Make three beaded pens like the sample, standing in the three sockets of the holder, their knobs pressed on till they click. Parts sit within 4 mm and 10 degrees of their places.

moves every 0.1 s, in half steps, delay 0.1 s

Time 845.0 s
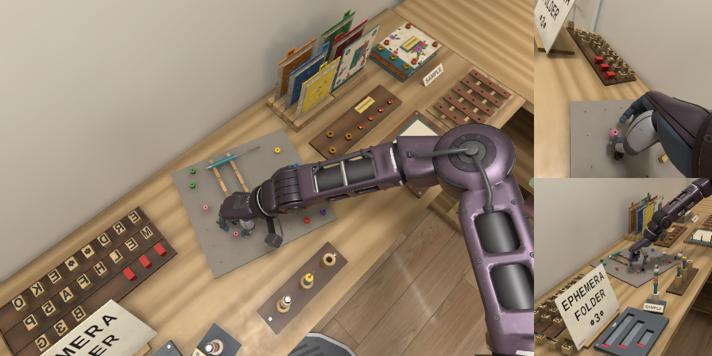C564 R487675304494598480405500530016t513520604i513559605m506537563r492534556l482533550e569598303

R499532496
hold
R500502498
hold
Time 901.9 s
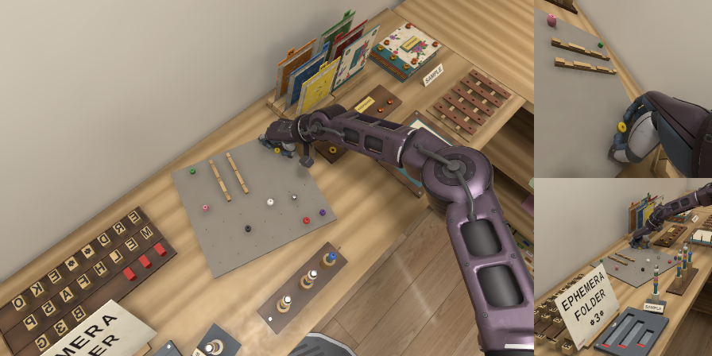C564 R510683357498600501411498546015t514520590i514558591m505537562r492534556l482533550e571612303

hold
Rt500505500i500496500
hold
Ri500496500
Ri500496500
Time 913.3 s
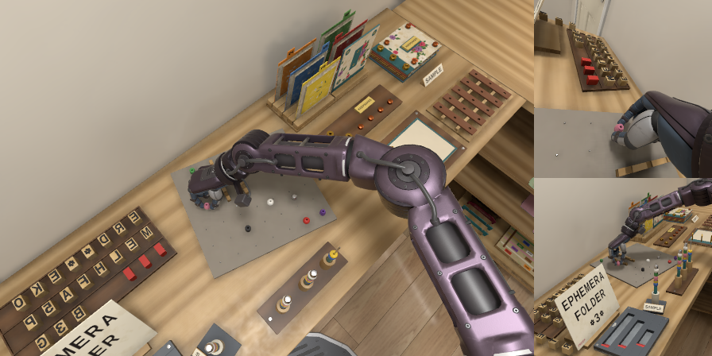C564 R475670317498598479400500509003t512528605i513551605m505537559r492534552l482533548e559603302

R595434462500468500500
R596440461500464498500
R594444460498462498500
R596446459498462498500
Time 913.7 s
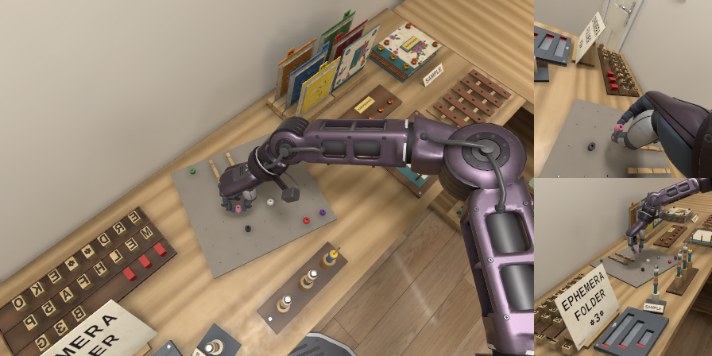C564 R494658310503598480401500488003t512528605i513550605m505537558r492534552l482533547e577595303

R596448459498460500500
R598450457500462500500t502505499r500501499l500501499
R599452455500462498500
R599456451500466498500
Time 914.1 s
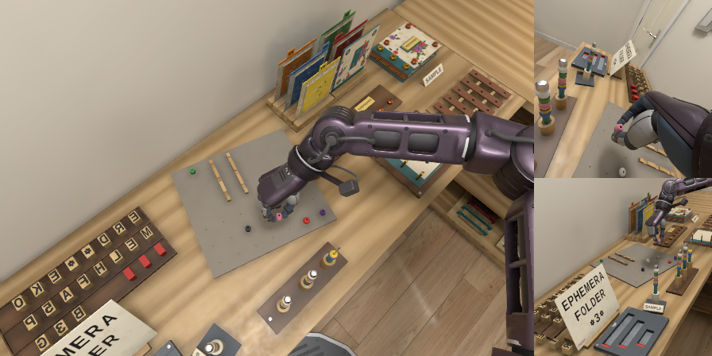C564 R513648302507598482407500463003t513528605i513551605m505537558r492534551l482534546e594592299

R596462449498472498500
R577476453498480498500
R554490461498488498500
R526498477500494498500
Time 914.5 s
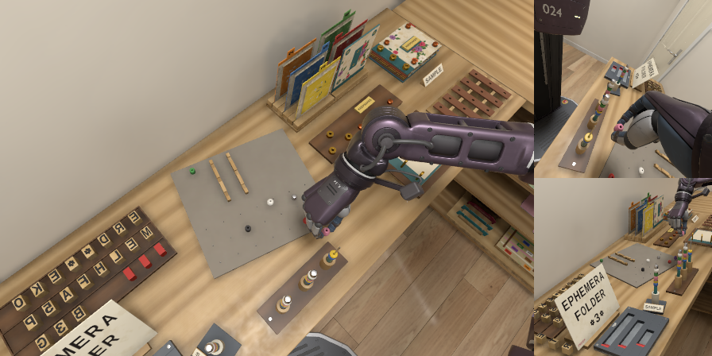C564 R531642292511598483415500447003t513528605i513551605m505537558r492535551l482534546e607591293

R508500490
hold
hold
R504502491
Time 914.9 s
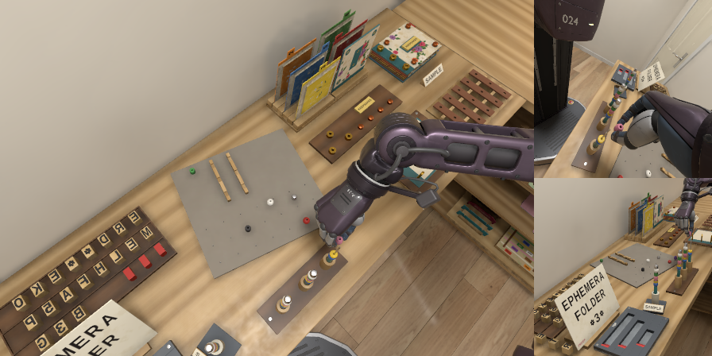C564 R533642290512598483416501446003t513528605i513551605m505537558r492535551l482534546e609591293

R507504484
R506506487
R501506494
R500510498
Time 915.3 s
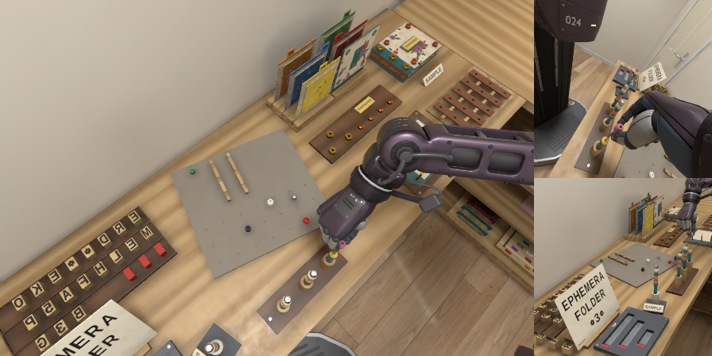C564 R535642289512598483416501446003t513528605i513551605m505537558r492535551l482534546e610592292

R500514498
R500524498
R497532496
R498540498
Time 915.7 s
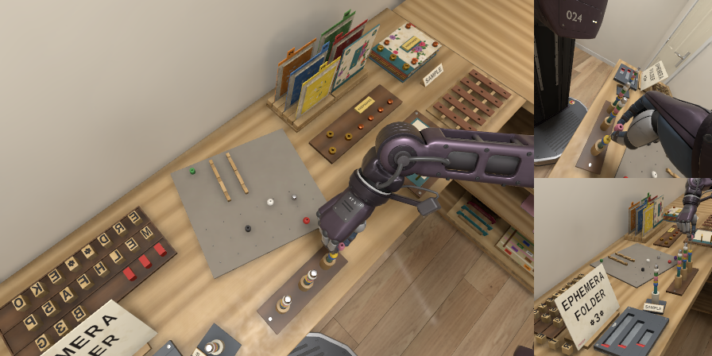C564 R535646289512598483416501446003t513528605i513551605m505537558r492535551l482534546e610594292

R498544498
R500538498
R500528498
R500514498
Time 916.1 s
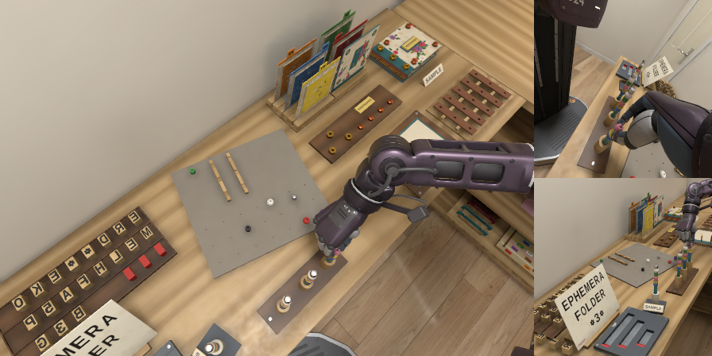C564 R535654289512598483416501446003t513528605i513551605m505537558r492535551l482534546e609597293

hold
hold
hold
Rt501503499i500498499
Rt500499500i500499500
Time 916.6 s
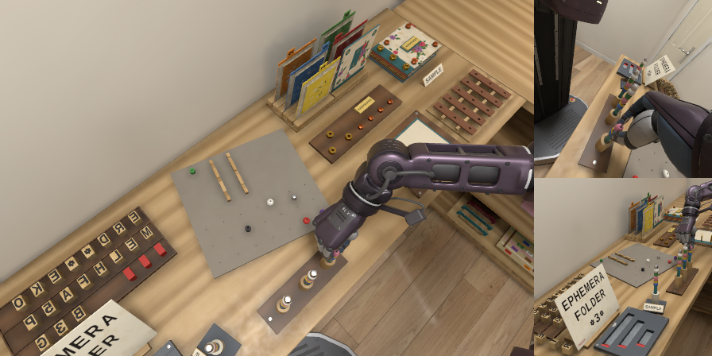C564 R535656289512598483416501446003t513528605i513551605m505537558r492535551l482534546e609597293

Rt500498500i500502500
Rt500496500i500504500
Rt500493500i500508500m500500501r500500501l500500501
Ri500506500m500500502r500499502
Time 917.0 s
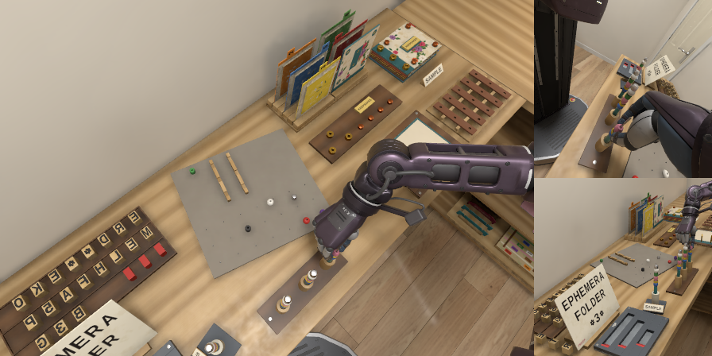C564 R535656289512598483416501446008t513525605i513554605m505537558r492535551l482534546e609597293

Rt500496500r500499504
Rt500499500m500500502r500499502l500500501
R498498498i499500500m500500502r500500502l500499503
hold
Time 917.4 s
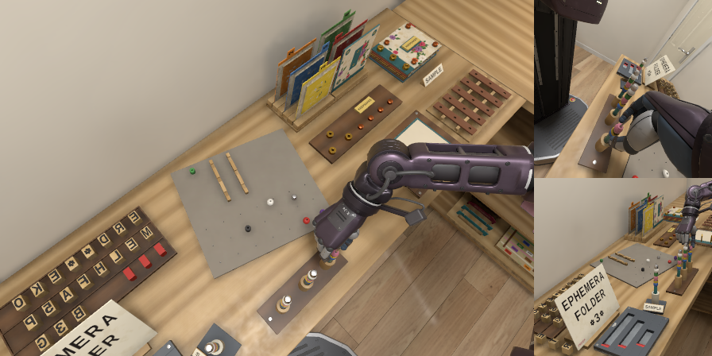C564 R535655289512598483416501446015t513520605i513559605m505537560r492533554l482534548e609597293

R491494508m500500502r499500501
R478492523
R461492540495504507500r500500501
R445500551483510519500
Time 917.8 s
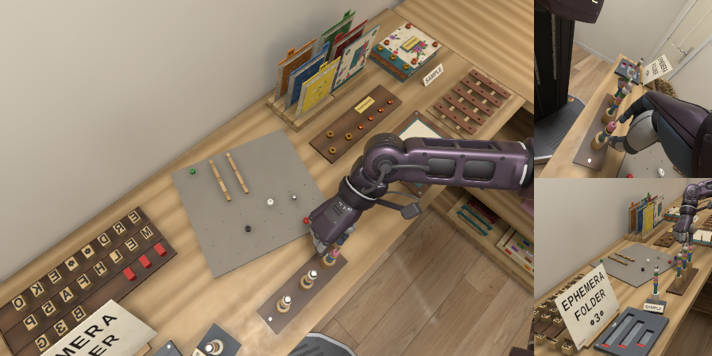C564 R531654293510598482415499447015t513520605i513559605m505536562r491533555l482533550e605597295

R437508557475518529500
R435512555472526534500
R434514551474534535500
R436516547478542535500
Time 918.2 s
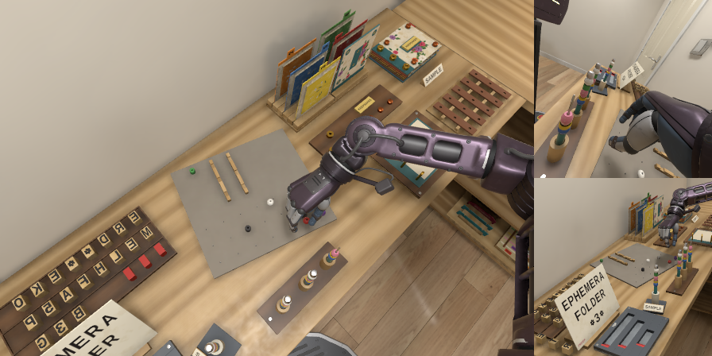C564 R517656304485592465411471464015t513520605i513559605m505536562r492534556l482533550e599608298

R439516544483550530500
R441514542488556525500
R442514537493562518500
R442514536496564511500
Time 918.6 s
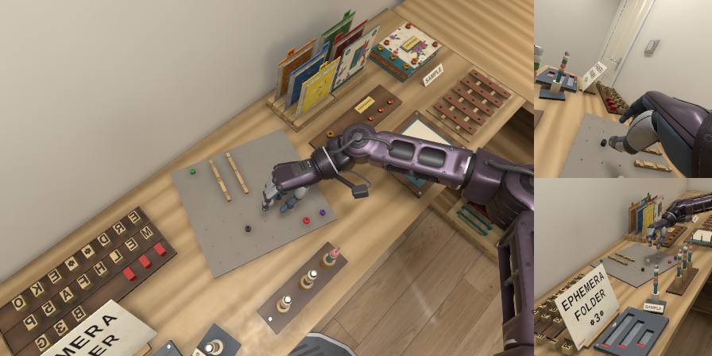C564 R504659313456584468411454501015t513520605i513559605m505536562r492534556l482533550e598616297

R439514534498564502500
R437514532499564494500
R435512531500562488500
R433512531501562482500
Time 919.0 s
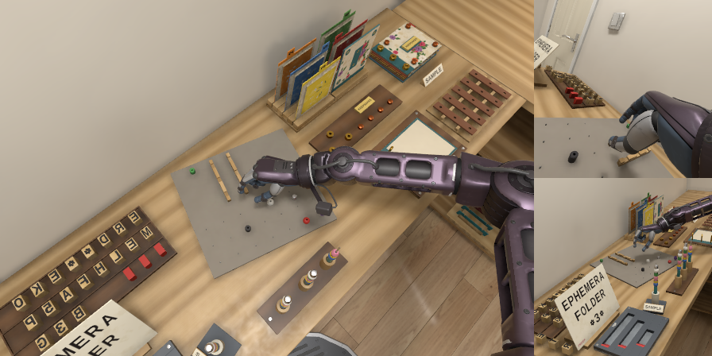C564 R491662321448585487419456539015t513520605i513559605m505536562r492534556l482533550e591610300

R433514535497558476500e365390519
R433516543496556470500e345402501
R437518545492548469500e344426485
R439516542490538471500e352446471
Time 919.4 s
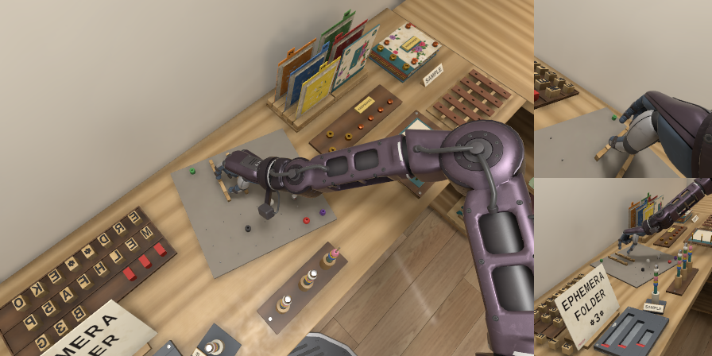C564 R479666330462593500432472568015t513520605i513559605m505536562r492534556l482533550e563592302

R442516537487530474500e360464459
R449514530488522480500e389492464
R458510524491516485500e428512475
R467512520492510489500e453530487
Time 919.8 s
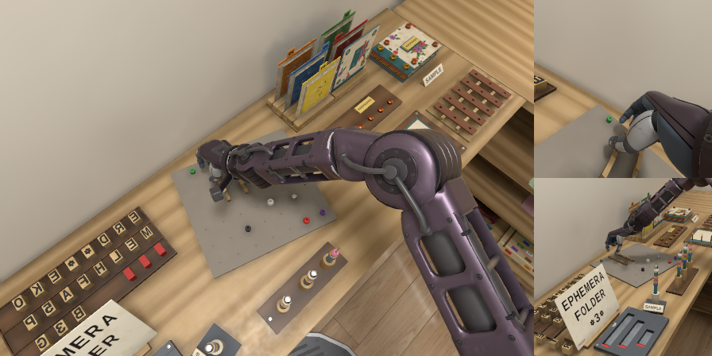C564 R469669336476597497441488580015t513520605i513559605m505536562r492534556l482533550e541589296

R467512520490508492500e464542491
R465514519490506492500
R467520517491506494500
R470530516493504493500
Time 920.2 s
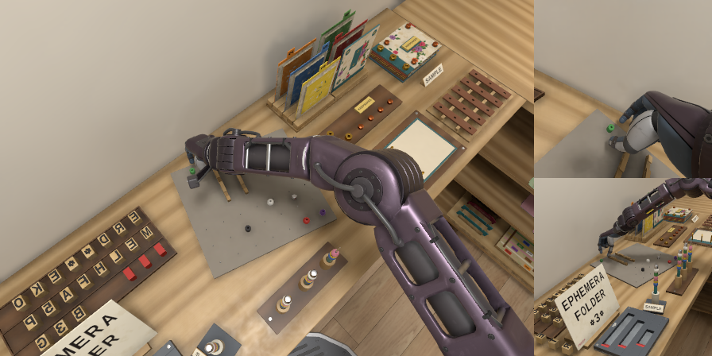C564 R462673340481598491445497583015t513520605i513559605m505536562r492534556l482533550e536600295

R482526512495502495500
R493514505
hold
hold
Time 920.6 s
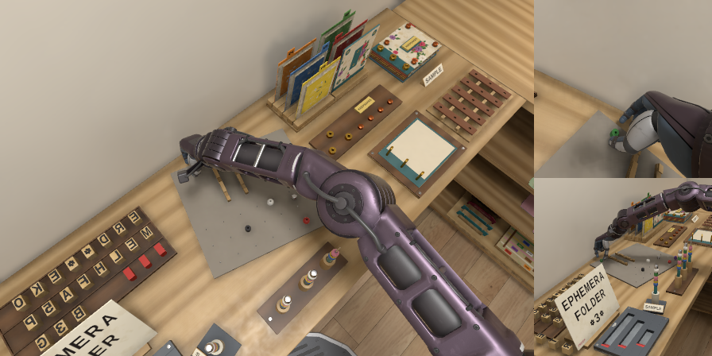C564 R460676342483598489446500584015t513520605i513559605m505536562r492534556l482533550e533608293

hold
hold
R499512496e504520501
R501524496
R502522498
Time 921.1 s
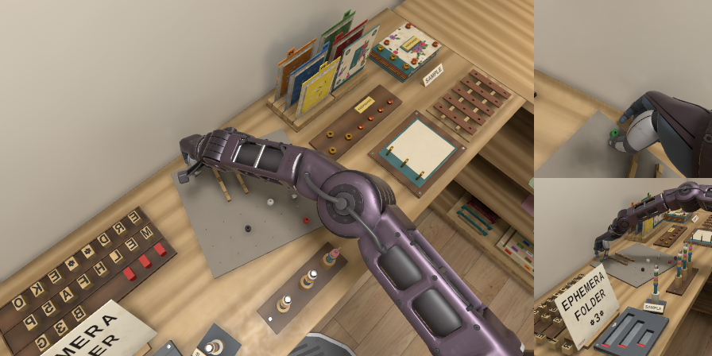C564 R460678342483598489446500584015t513520605i513559605m505536562r492534556l482533550e533611293

hold
hold
Rt500507500i501493500
Ri501489500
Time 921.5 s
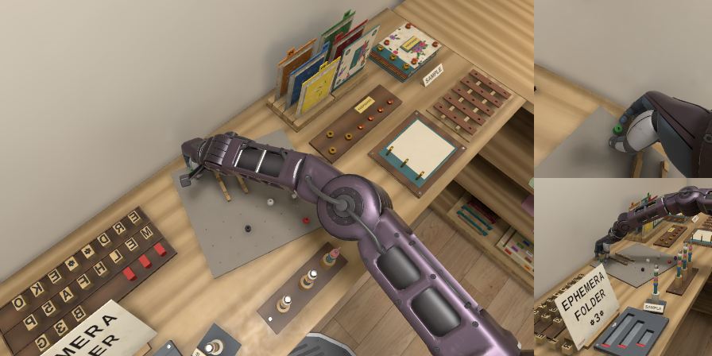C564 R460679342483598489446500584014t513520605i513557606m505536562r492534556l482533550e533612293

Ri500494500
Rt500508499i500495500
Rt500506498i500496499
Rt500508498i501494498m500500498r500500498l501500499
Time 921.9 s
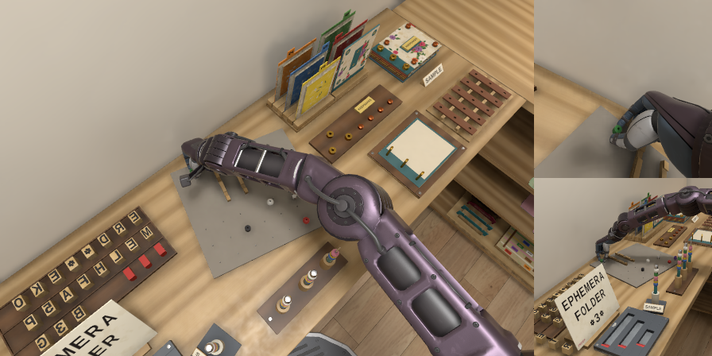C564 R460679342483598489446500584004t513526605i513549606m505537562r492534556l482533550e533612293

R500496498i501494498m500500497l501500498
R505478495i501496499r500500497
R514458489t501506499m500500497l500500498e537460522
R540442474500490500500e577444540
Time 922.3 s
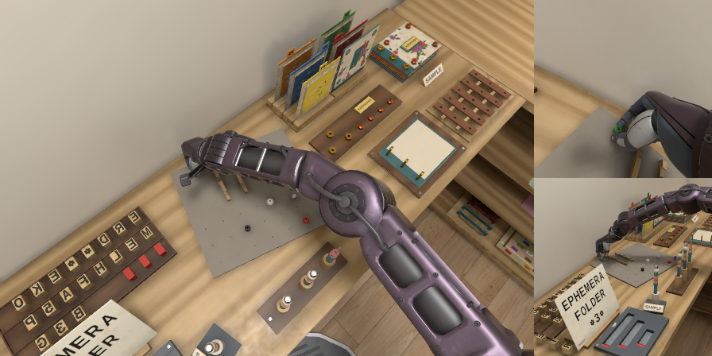C564 R461676341483598489446500584003t512527605i514548605m505537559r492534553l482533548e536608295

R567438457498478500500r500501498l500500498e613446546
R584438447498466500500
R587444443500460500500
R587452443500456500500
